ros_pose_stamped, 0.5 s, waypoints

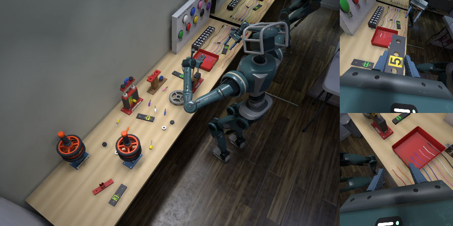R 439 -258 201, 14 66 -74, 98 -21 0, 66. L 415 159 301, 21 -82 -54, -97 -25 0, 44. Base. Camera -448 1243 1521, 43 -39 -81, -68 -73 -1
right_pose: {position: {x: 0.4395, y: -0.2579, z: 0.2005}, orientation: {x: -0.723, y: -0.587, z: -0.284, w: 0.227}}
right_gripper: {position: 0.0659}
left_pose: {position: {x: 0.4148, y: 0.1592, z: 0.3005}, orientation: {x: 0.694, y: -0.535, z: 0.380, w: 0.296}}
left_gripper: {position: 0.0439}
base: {forward: 0.0000, left: 0.0000, turn_left: 0.000}

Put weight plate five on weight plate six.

right_pose: {position: {x: 0.4390, y: -0.2576, z: 0.2003}, orientation: {x: -0.722, y: -0.588, z: -0.285, w: 0.228}}
left_pose: {position: {x: 0.4420, y: 0.1557, z: 0.2692}, orientation: {x: 0.692, y: -0.538, z: 0.380, w: 0.295}}
left_gripper: {position: 0.0340}
